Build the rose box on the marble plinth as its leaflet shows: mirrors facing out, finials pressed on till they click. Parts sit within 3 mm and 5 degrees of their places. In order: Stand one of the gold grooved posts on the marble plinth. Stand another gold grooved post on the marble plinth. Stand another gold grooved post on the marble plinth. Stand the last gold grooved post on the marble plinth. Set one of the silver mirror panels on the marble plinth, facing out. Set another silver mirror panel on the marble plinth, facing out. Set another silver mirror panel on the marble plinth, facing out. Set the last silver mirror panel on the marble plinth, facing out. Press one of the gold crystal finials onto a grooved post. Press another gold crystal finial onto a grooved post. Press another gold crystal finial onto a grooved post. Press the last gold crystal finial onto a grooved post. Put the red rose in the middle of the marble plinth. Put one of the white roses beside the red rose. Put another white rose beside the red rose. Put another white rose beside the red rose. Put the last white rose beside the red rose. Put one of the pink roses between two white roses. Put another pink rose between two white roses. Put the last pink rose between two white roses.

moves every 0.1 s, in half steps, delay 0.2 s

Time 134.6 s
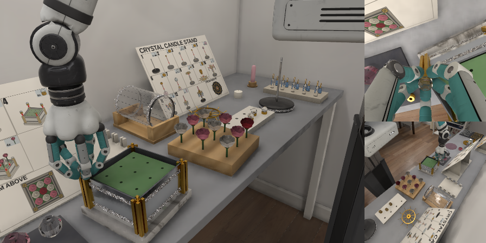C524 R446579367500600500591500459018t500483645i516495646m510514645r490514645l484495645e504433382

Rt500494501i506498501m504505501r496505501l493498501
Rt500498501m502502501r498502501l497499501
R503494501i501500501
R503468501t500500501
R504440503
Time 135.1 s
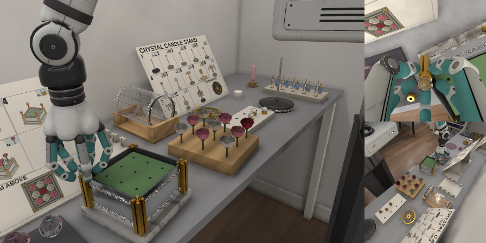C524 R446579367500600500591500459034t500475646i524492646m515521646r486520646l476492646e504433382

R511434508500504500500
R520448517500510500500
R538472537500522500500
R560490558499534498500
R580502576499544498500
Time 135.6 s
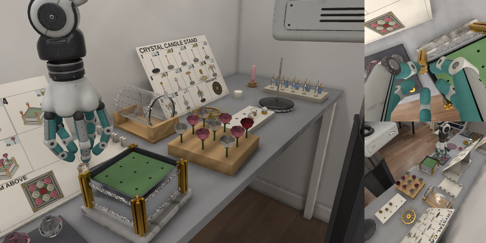C524 R448567368499600500590501456034t500475647i524492646m515521646r485520646l476492646e509423384

R590504587500550500500
R594506592502554499500
R595508593502556499500
R597508593500556500500
R597508593500554500500
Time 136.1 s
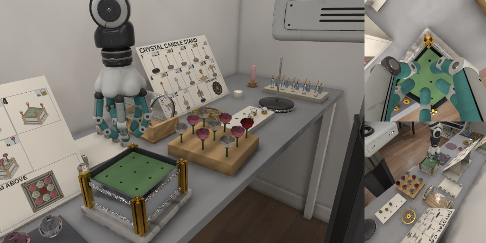C524 R469567388500600500564500423034t500475647i524492646m515520646r485520646l476492646e514413394

R597508593502554499500
R597508593502554499500
R597508593500554500500
R597508593500554500500
R597508593502556499500
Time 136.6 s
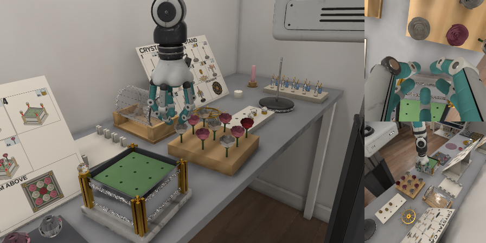C524 R495570413500600500518500402034t500475647i524492646m515520646r485520646l476492646e519408411

R597508593502556499500
R597510593500554500500
R595510593500554500500
R597512593500554500500
R595514593500554500500
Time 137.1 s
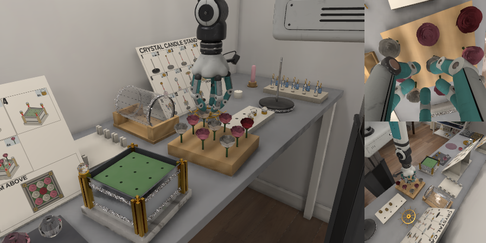C524 R520572438500600500466500406034t500475647i524492646m515520646r485520646l476492646e527408435

R594516592500554500500
R592516591502554499500
R584514584502548499500
R570514570501540497500
R552526550500530500500
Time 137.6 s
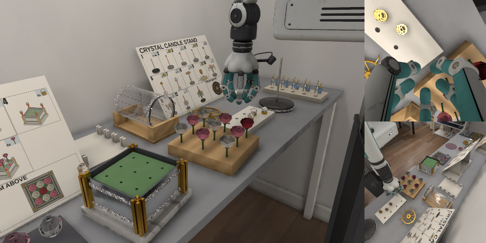C524 R546576463499600500424499435034t500475647i524492646m515520646r485520646l476492646e548412460

R530536534502518499500
R514534515500508500500
R503522505
R500510500
R500502500502500499500
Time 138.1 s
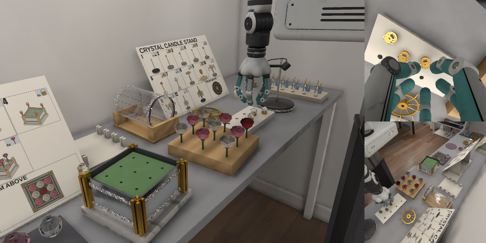C524 R559584475500600500410500456034t500475647i524492646m515520646r485520646l476492646e560419472

hold
hold
hold
hold
hold
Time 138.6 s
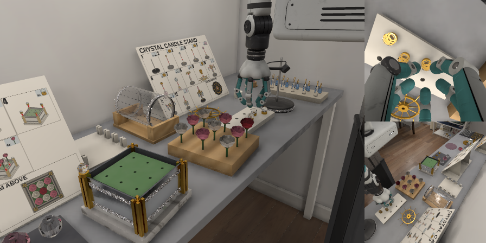C524 R559585475500600500410500456034t500475647i524492646m515520646r485520646l476492646e560421473

R498500496
hold
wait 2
R501530497
R503558496
R501556497
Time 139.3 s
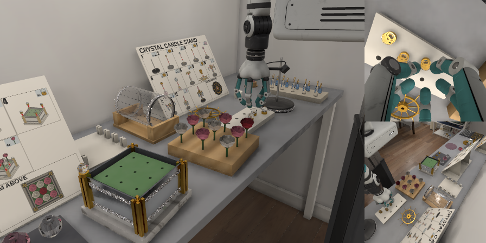C524 R558585475500600500410500456034t500475647i524492646m515520646r485520646l476492646e559421473

R500538500
R501524497
R501516497
R501508497
hold
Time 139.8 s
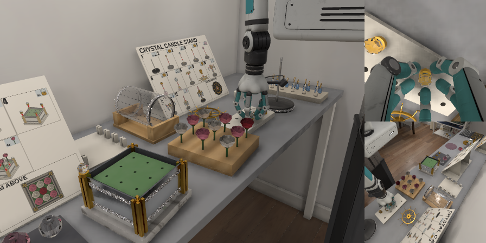C524 R558597475500600500410500456034t500475647i524492646m515520646r485520646l476492646e557433479

hold
Rt500502499i499501500m499499500l501501500
Rt500506499i495502500m497496500r502497500l504502500
Rt500505500i492503500m495494500r504494500l507503500
Rt500504500i495501500m497496500r505493500l504501500
Rt500504500i495501500m497496500r503496500l504501500
Rt500504500i496501500m498496500r502497500l504501500
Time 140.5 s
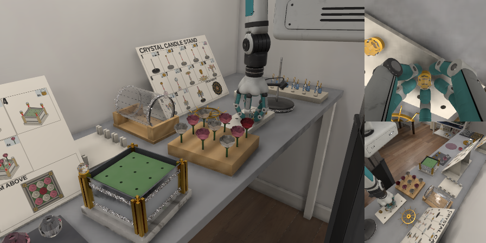C524 R558599475500600500410500456027t500479646i521494647m513517647r487518646l479493646e557434480

Rt500505498i491503496m495493496r505494496l508503496
Rt500515491i478507485m487482486r513481486l522507486
R502496499t500523484i468510474m481474475r520473474l531510475
R502484499t500521486i471510477m483476478r518475477l529509478
R502470499t500521485i471510476m483476477r518474476l530510476
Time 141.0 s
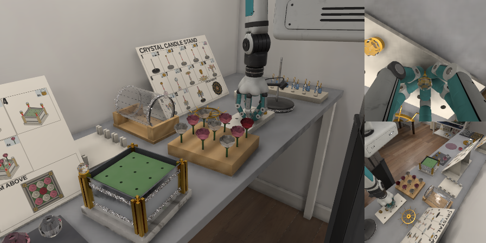C524 R558599475500600500410500456015t500484646i514495646m509512645r491513645l485495645e557434480

R501468497t500522484i469511474m482474475r519472474l531510474
R500474500t500523483i469511473m481473473r520472472l532510473
R501486497
hold
Rr519471472
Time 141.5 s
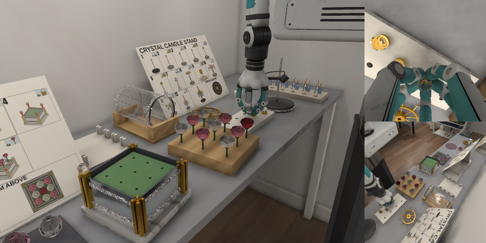C524 R558593475500600500410500456013t500485644i513495644m508512644r492512645l486496644e558428477

hold
R498496496
R485486483
R467472465
R447454443
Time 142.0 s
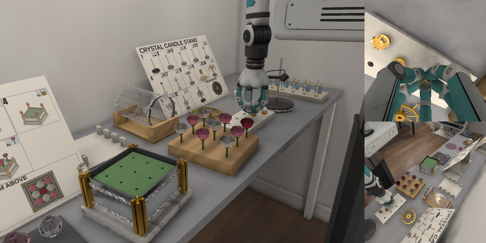C524 R558592474500600500410500456013t500486644i513496644m508512644r492512645l486496644e557428476

R432442426
R425438416
R423442413
R422452409
R422462405
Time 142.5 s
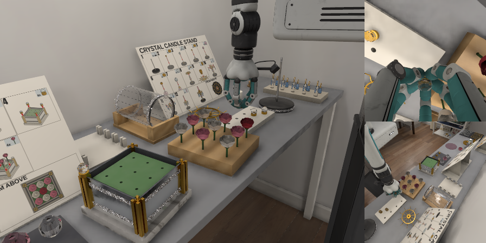C524 R543580459501600501410501456013t500486644i513496644m508512644r492512645l486496644e542415460

R423476402
R425486403
R426492400
R426494396
R429494397
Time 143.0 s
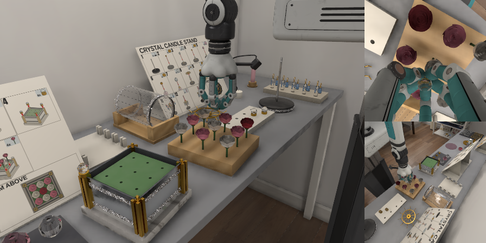C524 R522571433501600501410501456013t500486644i513496644m508512644r492512645l486496644e526407430

R432490400i470511475m482473474
R433490397
R433490391
R438494383
R445496380
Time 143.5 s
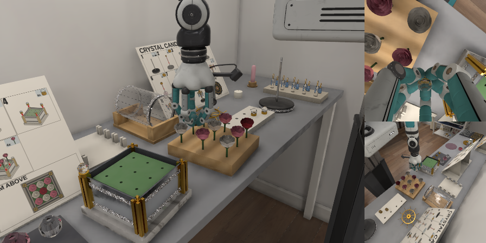C524 R504571405500600500410501456013t500486644i513496644m508512644r492512645l486496644e519407404

R448498381
R448498381r519470471l532511473
R449496383
R452496385
R460496401
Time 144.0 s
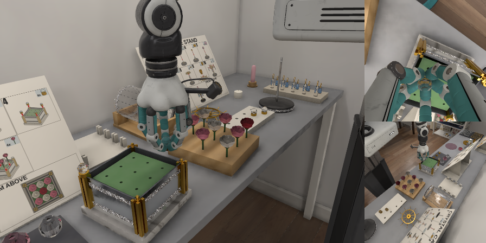C524 R488570373500600501410501456013t500486644i513496644m508512644r492512645l486496644e519411383

R470496421
R481506447
R489522470
R496526487
R500516496
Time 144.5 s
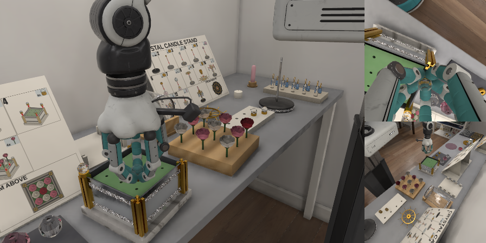C524 R478570349500600501410501456013t500486644i513496644m508512644r492512645l486496644e519417370

R503506501
hold
R503498501
hold
hold
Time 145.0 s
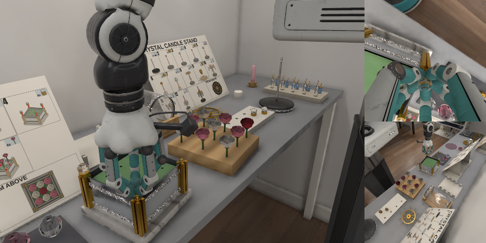C524 R477574346500600500410500456013t500486644i513496644m508512644r492512645l486496644e517420368

hold
R504498503
R504498504
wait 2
R500506500
R500516500
